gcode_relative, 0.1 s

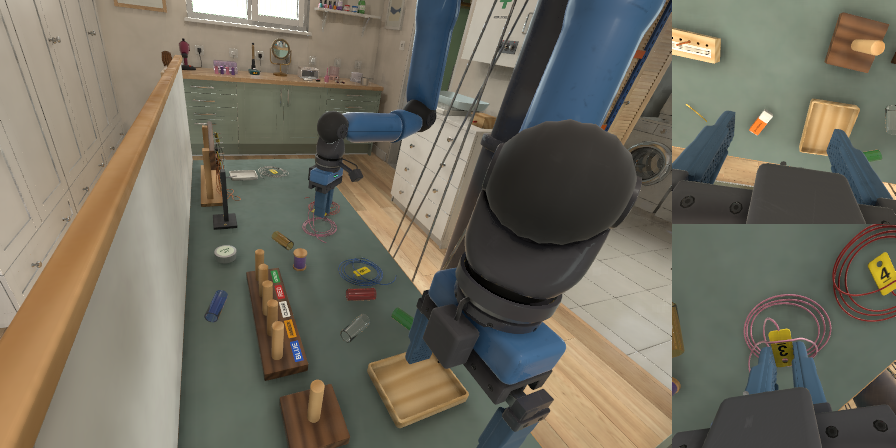R 346 -133 57, 3 1 -100, -75 -66 -2, 20. L 433 469 188, 0 0 -100, 0 -100 0, 94. Base. Camera 633 591 477, -36 -78 -51, -93 36 11

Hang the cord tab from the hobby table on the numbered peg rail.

T1 G91 G1 X3.5 Y-2.4 Z19.1 A0.2 B-1.9 C-3.3 S0.0
